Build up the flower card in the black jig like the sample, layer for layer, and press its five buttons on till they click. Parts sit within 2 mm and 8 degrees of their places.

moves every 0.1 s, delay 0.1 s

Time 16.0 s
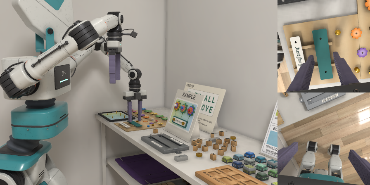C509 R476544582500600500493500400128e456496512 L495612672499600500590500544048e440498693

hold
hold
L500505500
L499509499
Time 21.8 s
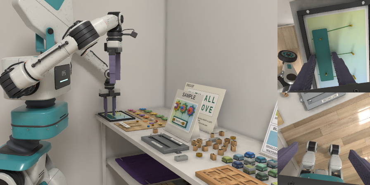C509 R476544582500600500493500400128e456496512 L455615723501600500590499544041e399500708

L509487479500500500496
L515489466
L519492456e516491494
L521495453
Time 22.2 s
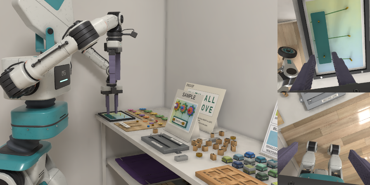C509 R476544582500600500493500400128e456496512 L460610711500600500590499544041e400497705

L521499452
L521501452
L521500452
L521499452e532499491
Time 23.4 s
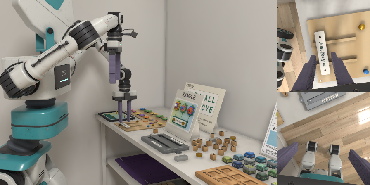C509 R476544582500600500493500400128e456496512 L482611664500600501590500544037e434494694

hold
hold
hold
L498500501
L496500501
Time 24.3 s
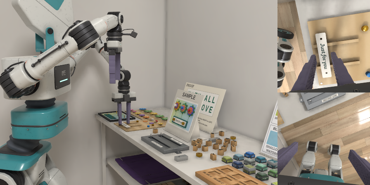C509 R476544582500600500493500400128e456496512 L481614664500600500590500544037e434495694

hold
L500501500
L500500500500500500484
hold
hold
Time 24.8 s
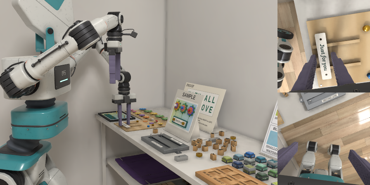C509 R476544582500600500493500400128e456496512 L481615664500600500590500544037e435495694

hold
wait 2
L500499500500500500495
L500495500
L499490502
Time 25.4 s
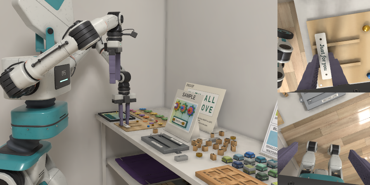C509 R476544582500600500493500400128e456496512 L481615664500600500590500544024e435495694

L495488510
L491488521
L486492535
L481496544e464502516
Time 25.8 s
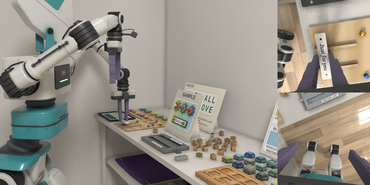C509 R476544582500600500493500400128e456496512 L479610669501600499590500544024e428495698

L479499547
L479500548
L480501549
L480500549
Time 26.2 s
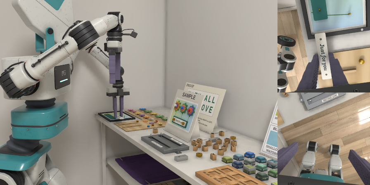C509 R476544582500600500493500400128e456496512 L470609689501600499590500544025e411496704

L479500550
L479500549
L481502543
L484503537
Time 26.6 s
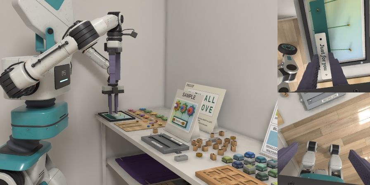C509 R476544582500600500493500400128e456496512 L460609710501600499590500544024e400497706

L489506528
L493508518
L497508508
L499507502
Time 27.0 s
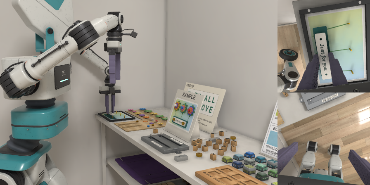C509 R476544582500600500493500400128e456496512 L455612723500600499590500544024e397499707

hold
hold
hold
L500501500
L501502501
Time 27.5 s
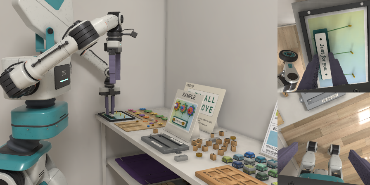C509 R476544582500600500493500400128e456496512 L454613723500600500590500544024e397500708

L501504500
L500505500
L499505500
L500504500
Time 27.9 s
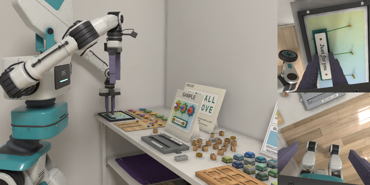C509 R476544582500600500493500400128e456496512 L455615723500600500590500544024e398501708

L500502500
hold
hold
L500500500500500501510
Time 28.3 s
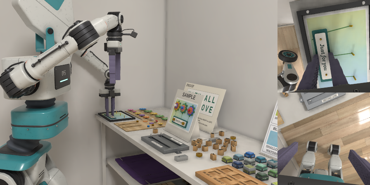C509 R476544582500600500493500400128e456496512 L455616723500600500590500544024e398501708

L500500500500500501505
hold
hold
hold
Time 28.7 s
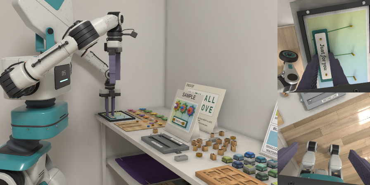C509 R476544582500600500493500400128e456496512 L455616723499600500590501544034e398502708

hold
L500497500
L500492500
L500486500500500500540e497490494
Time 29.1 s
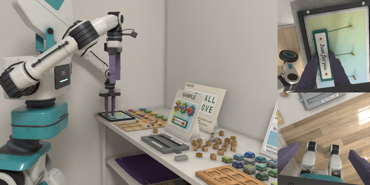C509 R476544582500600500493500400128e456496512 L455615723499600500590501544029e398501708

L500481500
L500484499
hold
hold
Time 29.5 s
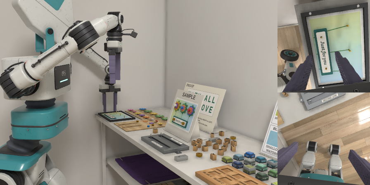C509 R476544582500600500493500400128e456496512 L455608723499600500590501544067e396497706

hold
hold
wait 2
Le496502502
Le490509505
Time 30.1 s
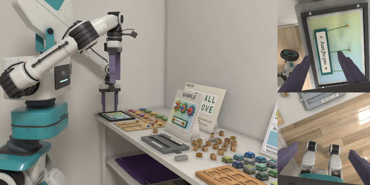C509 R476544582500600500493500400128e456496512 L455608723499600500590501544069e396497706

Le487514508
Le483521510
L500500501e486519508
Le488517507
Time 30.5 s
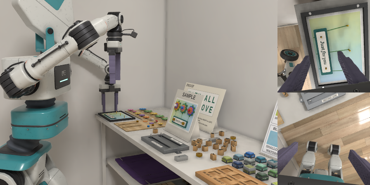C509 R476544582500600500493500400128e456496512 L455609723499600499590501544069e392503709

hold
Le497505502
hold
hold
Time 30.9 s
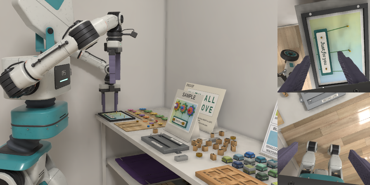C509 R476544582500600500493500400128e456496512 L454608723499600500590501544069e389508711

hold
L512500500500503500500
L526500500500506499500
L538500501501510500500
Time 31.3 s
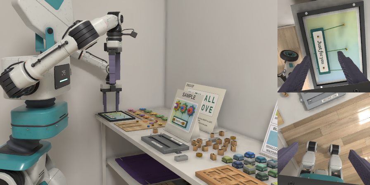C509 R476544582500600500493500400128e456496512 L458608723499600500591501541069e390510712

L549500501501513500500
L554500501500514500500
L554500502501514499500
L553500503501514499500
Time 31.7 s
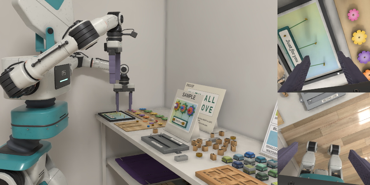C509 R476544582500600500493500400128e456496512 L480608724499600500597501522069e404527717

L552500503501513499500
L548501501501512499500
L542499500502511499500
L531498501502509499500
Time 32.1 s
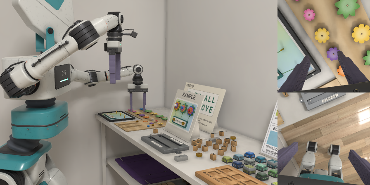C509 R476544582500600500493500400128e456496512 L501609725500600499600500503069e427554711

L521498502502506499500
L510499502
L503499501
hold
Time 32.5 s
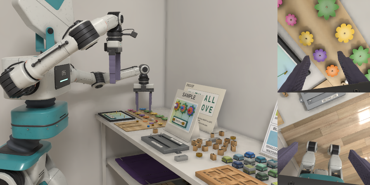C509 R476544582500600500493500400128e456496512 L509608725500600500600500496069e438556705

hold
hold
B508500505
B521500515
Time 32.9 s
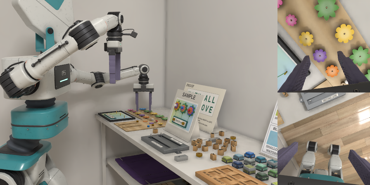C509 R476544582500600500493500400128e456496512 L509608726501600501600499496069e437556705

B535501525
L502502501 B546502533
L500501501 B554502538
B557502541
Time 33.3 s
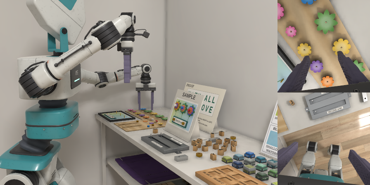C509 R492544589500600500501500400128e474496517 L513608736501600501600499505069e442556709

B557502541
R500500501 B553502538
R499500501 B544501533
B533501525
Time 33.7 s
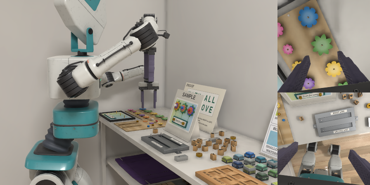C509 R516544603500600500513500401128e507496528 L518608750500600501599499517069e451556715

B520501514
R499499499 L500499499
hold
hold
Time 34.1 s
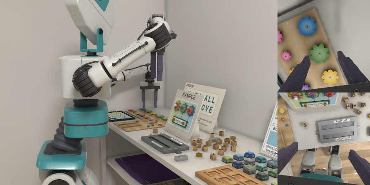C509 R522544607500600500517500401128e519496535 L519608754500600501598500521069e454556718

hold
hold
hold
hold
L497504501
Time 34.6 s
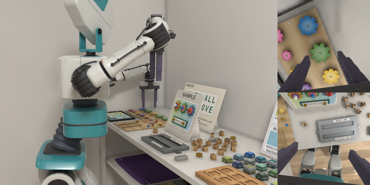C509 R522544607500600500517500401128e519496534 L519608754500600501598499520069e454556717

L494508502
L494508502
L495506501499499500500
L498507501
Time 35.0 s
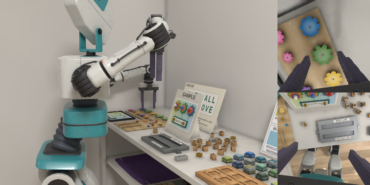C509 R522544607500600500517500401128e519496534 L517611755500600501598499520069e452557718

L500509500
L500509500
L500505500
L500502500
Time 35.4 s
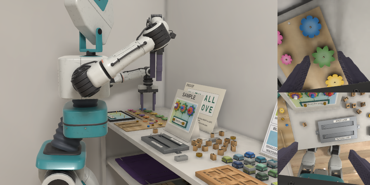C509 R522544607500600500517500401128e519496534 L516614755500600500598500521069e452558718

hold
L500500500500500500484
hold
hold
hold
